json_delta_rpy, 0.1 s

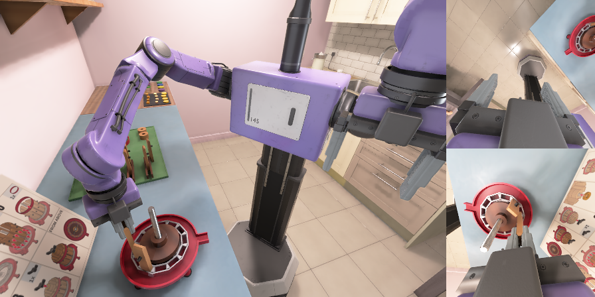R 608 -129 1045, 0 -1 -100, 96 -27 0, 10. L 389 260 1267, 0 0 -100, 0 -100 0, 94. Base. Camera 710 216 1468, -68 -48 -56, -59 81 2

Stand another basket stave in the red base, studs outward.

{"right": {"position": {"x": 0.4, "y": 0.2, "z": -3.5}, "rotation": {"roll": 0.0, "pitch": 0.1, "yaw": 0.8}, "grip": 0.00}}
